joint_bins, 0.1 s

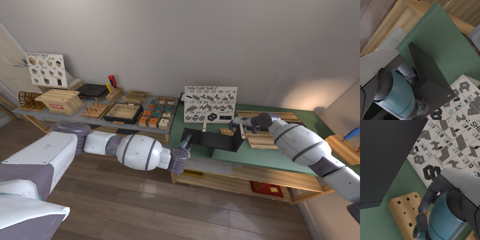R joints 51 47 -48 84 75 -50 -26, 746 -278 77, 4 3 -100, 70 71 5, 0, tips 24 47 133, 28 70 135, 8 55 79. L joints 68 40 -102 121 -5 -70 -89, 597 32 125, 97 -26 0, 0 -1 100, 10, tips 21 -40 154, 30 -70 155, 5 -70 155. Torso joints 552. Base. Camera 132 14 754, 70 12 -71, 17 -99 0

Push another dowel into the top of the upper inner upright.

131 130 129 135 128 123 132 0 128 128 128 128 128 128 128 128 128 128 128 128 128 128 128 128 0 128 128 128 128 128 128 128 128 128 128 128 128 128
